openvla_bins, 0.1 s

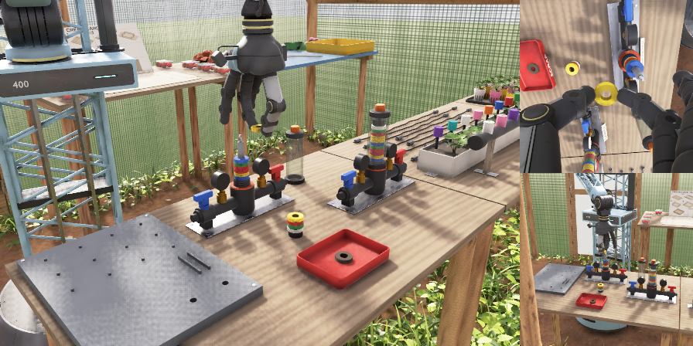R -1 -104 926, 2 93 37, -54 -30 78, 27, tips 0 -27 175, 30 94 176, 0 24 178, -30 96 175. Camera 459, -2 -93 -37

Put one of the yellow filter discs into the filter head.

118 125 137 127 116 123 20 128 128 128 128 128 128 128 128 128 128 128 128
